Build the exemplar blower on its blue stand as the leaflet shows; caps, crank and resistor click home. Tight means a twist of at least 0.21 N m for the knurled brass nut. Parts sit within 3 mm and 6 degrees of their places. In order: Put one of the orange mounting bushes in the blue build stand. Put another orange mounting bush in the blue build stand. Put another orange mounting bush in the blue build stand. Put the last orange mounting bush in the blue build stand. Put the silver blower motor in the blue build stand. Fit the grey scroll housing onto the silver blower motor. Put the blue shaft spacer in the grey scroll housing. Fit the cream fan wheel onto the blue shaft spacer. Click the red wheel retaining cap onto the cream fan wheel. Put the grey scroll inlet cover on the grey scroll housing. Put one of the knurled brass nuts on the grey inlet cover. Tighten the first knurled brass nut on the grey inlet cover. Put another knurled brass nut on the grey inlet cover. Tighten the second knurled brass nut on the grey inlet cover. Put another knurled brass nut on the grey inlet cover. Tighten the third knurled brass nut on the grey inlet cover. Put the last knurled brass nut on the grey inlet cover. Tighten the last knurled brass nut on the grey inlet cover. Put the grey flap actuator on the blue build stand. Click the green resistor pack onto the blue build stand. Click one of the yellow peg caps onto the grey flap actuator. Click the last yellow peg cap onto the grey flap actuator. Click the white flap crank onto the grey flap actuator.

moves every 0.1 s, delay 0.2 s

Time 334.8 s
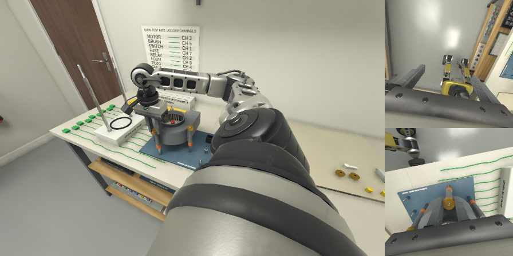C538 R464586356500600500407500536027e535541353 L425514217500600500540500592110e434479148 E434538

R501499500500558500500
R501499500500558499500
R501499500500558499500
R501499499500558500500
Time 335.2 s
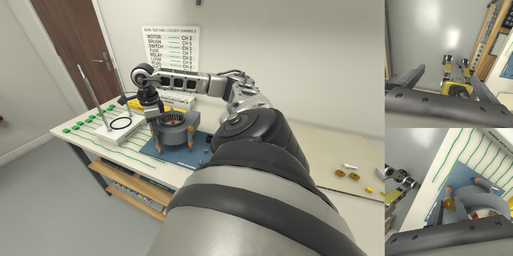C538 R464586356500600500464500593027e535541353 L425514217500600500540500592110e434479148 E434538

R500499499500557500500
R500499500500558500492
R500499500500555500500
R500499500500536500500
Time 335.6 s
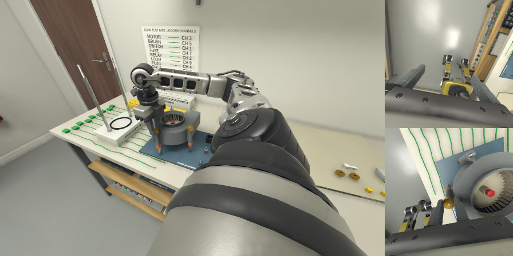C538 R464586356500600500553500585026e535541353 L425514217500600500540500592110e434479148 E434538

R500500500500516500500
hold
hold
hold
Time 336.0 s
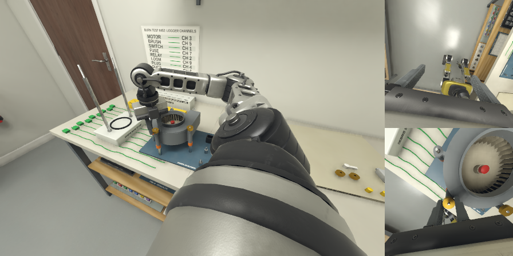C538 R464586356500600500588500548027e535542353 L425514217500600500540500592110e434479148 E434538

hold
R500500500500524500500e502497500
R500500500500544500500
R500500500500535500500
R500500500500514500500
